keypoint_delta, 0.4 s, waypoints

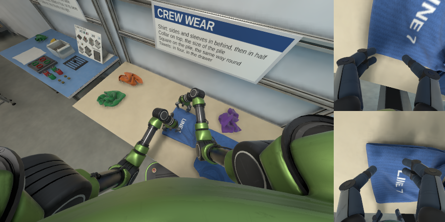R 132 798 476, 1 100 0, 93 -1 -37, 56, tips 0 -37 146, 12 36 147, -12 36 146. L 32 799 288, 0 100 -1, 98 0 -21, 56, tips 0 37 145, 12 -36 146, -12 -36 146. Base. Head -6 60. Camera 1693, 0 87 49, 100 0 0

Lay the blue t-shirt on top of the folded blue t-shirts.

R484529507492499500503501503t500500500i500500500m500500500 L486529507503500499495499503t500500500i500500500m500500500 B500500500 E499500
